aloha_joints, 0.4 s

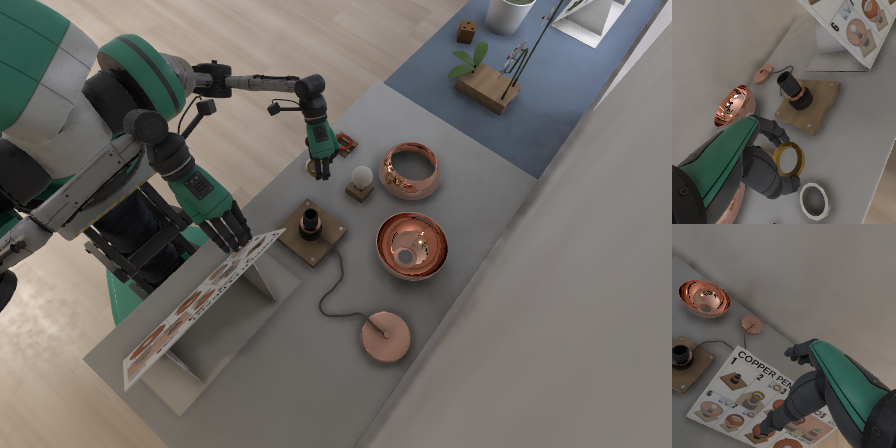R joints 125 14 -82 101 -98 97 -94, 424 75 363, 0 0 -100, 100 0 0, 96, tips 15 -12 123, 21 106 124, 4 106 125, -13 107 122, -28 104 102. L joints -15 40 42 119 73 -86 -35, 364 430 90, 0 0 -100, -86 51 0, 51, tips 15 -14 124, 24 -80 126, 6 -81 125, -10 -43 56, -22 -42 51. Torso joints 242. Base. Camera 790 -114 1100, -24 39 -89, 78 63 6
[-0.266, 0.698, 0.740, 2.077, 1.280, -1.507, -0.608, 0.53, 0.015, -0.014, 0.124, 0.024, -0.080, 0.126, 0.006, -0.081, 0.125, -0.010, -0.043, 0.056, -0.022, -0.042, 0.051, 2.183, 0.245, -1.434, 1.769, -1.705, 1.696, -1.637, 1.00, 0.015, -0.012, 0.123, 0.021, 0.106, 0.124, 0.004, 0.106, 0.125, -0.013, 0.107, 0.122, -0.028, 0.104, 0.102, 0.242, 0.000, 0.000, 0.000]

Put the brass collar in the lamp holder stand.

[-0.166, 0.790, 0.650, 2.126, 1.280, -1.525, -0.441, 0.38, 0.015, -0.026, 0.123, 0.023, -0.075, 0.125, 0.006, -0.074, 0.124, -0.010, -0.044, 0.055, -0.022, -0.042, 0.051, 2.183, 0.244, -1.434, 1.768, -1.705, 1.696, -1.637, 1.00, 0.015, -0.012, 0.123, 0.021, 0.106, 0.124, 0.004, 0.106, 0.125, -0.013, 0.107, 0.122, -0.028, 0.104, 0.102, 0.242, 0.000, 0.000, 0.000]
